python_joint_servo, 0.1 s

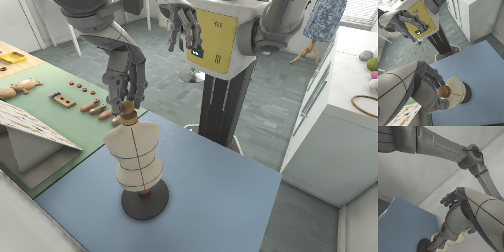R joints 155 55 -112 136 -131 11 -90, 368 70 382, 28 30 -91, 20 91 36, 101, tips 9 -7 134, 25 110 135, 7 110 135, -11 110 131. L joints 123 45 -125 63 -28 93 45, 645 157 371, 31 13 -94, 87 35 34, 36, tips 14 -24 134, 25 -76 135, 7 -77 135, -12 -77 131. Torso joints 599. Base. Camera 811 430 602, -59 -43 -68, -62 78 5
right.servo_j([2.707, 0.955, -1.954, 2.370, -2.295, 0.187, -1.571])
right.gripper.move(0.101)
right.move_thumb(0.009, -0.007, 0.134)
right.move_index(0.025, 0.110, 0.135)
right.move_middle(0.007, 0.110, 0.135)
right.move_ring(-0.011, 0.110, 0.131)
left.servo_j([2.150, 0.791, -2.188, 1.101, -0.497, 1.628, 0.793])
left.gripper.move(0.036)
left.move_thumb(0.014, -0.024, 0.134)
left.move_index(0.025, -0.076, 0.135)
left.move_middle(0.007, -0.077, 0.135)
left.move_ring(-0.012, -0.077, 0.131)
torso.move(0.599)
base.move(0.000, 0.000, 0.000)

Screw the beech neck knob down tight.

right.servo_j([2.712, 0.955, -1.957, 2.369, -2.293, 0.183, -1.571])
right.move_index(0.025, 0.109, 0.136)
right.move_ring(-0.011, 0.111, 0.131)
left.servo_j([2.145, 0.838, -2.179, 1.143, -0.448, 1.496, 1.235])
left.move_thumb(0.014, -0.023, 0.134)
